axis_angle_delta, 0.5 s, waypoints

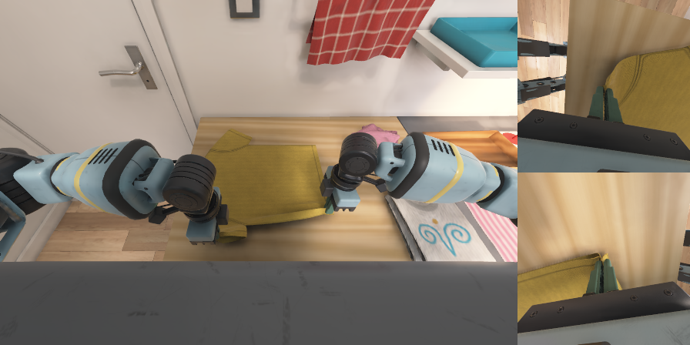R 394 -205 33, -14 1 -99, -99 0 14, 3. L 313 110 69, -9 0 -100, 100 1 -9, 5. Base. Head 0 55. Camera 171 0 533, 57 0 -82, 0 -100 0

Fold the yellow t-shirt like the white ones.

right position: 1.6 0.0 1.3; rotation: -0.04 1.00 0.00 9.5; gripper: 0.0
left position: 5.3 0.0 4.0; rotation: 0.00 1.00 0.01 5.3; gripper: 0.7
base: 0.0 0.1 0.0
